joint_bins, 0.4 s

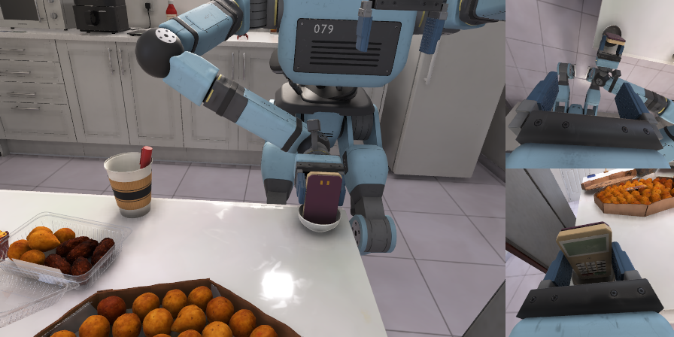R joints 79 26 -119 108 -15 -87 -62, 611 -105 69, 99 0 -14, 0 -100 0, 63. L joints 102 13 -86 84 -79 98 -107, 590 -16 345, 0 0 -100, 0 -100 0, 94. Torso joints 228. Camera 1190 -218 411, -89 -3 -45, -5 100 3

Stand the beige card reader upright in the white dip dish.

128 128 128 128 128 128 128 248 128 128 128 128 128 128 128 255 128
